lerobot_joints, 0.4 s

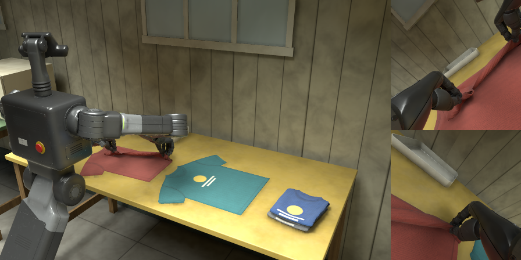R joints 77 33 -107 95 -155 58 -88, 550 -123 44, 15 0 -99, 99 0 15, 0, tips 16 39 125, 22 52 126, 8 52 126, -12 47 122, -27 49 109. L joints 23 38 -61 119 -22 -69 74, 446 130 50, 44 0 -90, -90 0 -44, 0, tips 14 -40 125, 22 -49 125, 5 -50 126, -13 -47 122, -28 -49 110. Torso joints 337. Base. Camera -828 -1163 905, 78 48 -39, 52 -86 -2
{"right_j1.pos": 77.2, "right_j2.pos": 32.7, "right_j3.pos": -107.2, "right_j4.pos": 94.7, "right_j5.pos": -155.3, "right_j6.pos": 58.0, "right_j7.pos": -88.4, "right_grip.pos": 0, "right_thumb_x.pos": 16.1, "right_thumb_y.pos": 39.4, "right_thumb_z.pos": 125.1, "right_index_x.pos": 22.5, "right_index_y.pos": 51.9, "right_index_z.pos": 126.2, "right_middle_x.pos": 7.6, "right_middle_y.pos": 51.5, "right_middle_z.pos": 126.0, "right_ring_x.pos": -12.5, "right_ring_y.pos": 46.7, "right_ring_z.pos": 121.9, "right_little_x.pos": -27.1, "right_little_y.pos": 49.0, "right_little_z.pos": 108.7, "left_j1.pos": 23.0, "left_j2.pos": 38.4, "left_j3.pos": -61.1, "left_j4.pos": 118.9, "left_j5.pos": -22.0, "left_j6.pos": -69.4, "left_j7.pos": 74.5, "left_grip.pos": 0, "left_thumb_x.pos": 13.9, "left_thumb_y.pos": -40.1, "left_thumb_z.pos": 125.1, "left_index_x.pos": 21.9, "left_index_y.pos": -49.2, "left_index_z.pos": 125.3, "left_middle_x.pos": 4.8, "left_middle_y.pos": -50.2, "left_middle_z.pos": 126.2, "left_ring_x.pos": -12.5, "left_ring_y.pos": -47.4, "left_ring_z.pos": 122.0, "left_little_x.pos": -28.1, "left_little_y.pos": -48.6, "left_little_z.pos": 109.5, "t1.pos": 337.5, "forward.pos": 0.0, "left.pos": 0.0, "turn_left.pos": 0.0}

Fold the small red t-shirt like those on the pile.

{"right_j1.pos": 75.4, "right_j2.pos": 32.9, "right_j3.pos": -107.4, "right_j4.pos": 94.9, "right_j5.pos": -159.3, "right_j6.pos": 57.9, "right_j7.pos": -86.0, "right_grip.pos": 0, "right_thumb_x.pos": 21.1, "right_thumb_y.pos": 84.1, "right_thumb_z.pos": 98.4, "right_index_x.pos": 17.6, "right_index_y.pos": 25.0, "right_index_z.pos": 112.2, "right_middle_x.pos": 5.0, "right_middle_y.pos": 38.5, "right_middle_z.pos": 118.9, "right_ring_x.pos": -12.5, "right_ring_y.pos": 46.7, "right_ring_z.pos": 121.9, "right_little_x.pos": -27.0, "right_little_y.pos": 48.9, "right_little_z.pos": 108.8, "left_j1.pos": 20.3, "left_j2.pos": 38.0, "left_j3.pos": -62.0, "left_j4.pos": 116.9, "left_j5.pos": -27.6, "left_j6.pos": -67.3, "left_j7.pos": 77.2, "left_grip.pos": 0, "left_thumb_x.pos": 21.0, "left_thumb_y.pos": -84.6, "left_thumb_z.pos": 98.6, "left_index_x.pos": 17.5, "left_index_y.pos": -24.0, "left_index_z.pos": 111.3, "left_middle_x.pos": 5.0, "left_middle_y.pos": -36.4, "left_middle_z.pos": 118.6, "left_ring_x.pos": -12.5, "left_ring_y.pos": -47.3, "left_ring_z.pos": 122.0, "left_little_x.pos": -28.0, "left_little_y.pos": -48.5, "left_little_z.pos": 109.5, "t1.pos": 337.5, "forward.pos": 0.0, "left.pos": 0.0, "turn_left.pos": 0.0}
